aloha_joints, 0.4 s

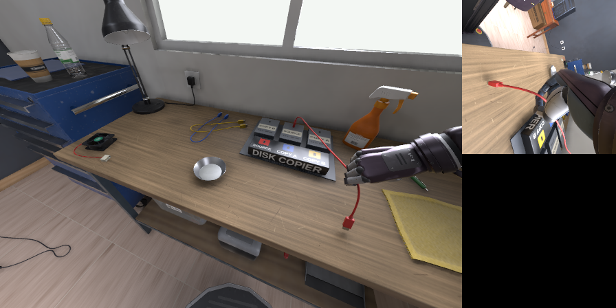R joints 107 78 -87 117 128 -72 -72, 392 -212 107, 36 9 -93, -26 97 0, 0, tips 12 35 91, 16 42 92, 5 38 53, -9 36 47, -18 35 43. Torso joints 461. Base. Head 11 42. Camera 132 13 388, 72 14 -67, 19 -98 0
[1.875, 1.365, -1.523, 2.042, 2.234, -1.260, -1.260, 0.00, 0.012, 0.035, 0.091, 0.016, 0.042, 0.092, 0.005, 0.038, 0.053, -0.009, 0.036, 0.047, -0.018, 0.035, 0.043, 0.461, 0.000, 0.000, 0.000, 0.191, 0.740]

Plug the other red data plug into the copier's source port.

[1.876, 1.366, -1.523, 2.042, 2.234, -1.260, -1.261, 0.00, 0.016, 0.044, 0.086, 0.018, 0.033, 0.086, 0.005, 0.038, 0.053, -0.009, 0.036, 0.047, -0.018, 0.034, 0.043, 0.461, 0.000, 0.000, 0.000, 0.191, 0.740]
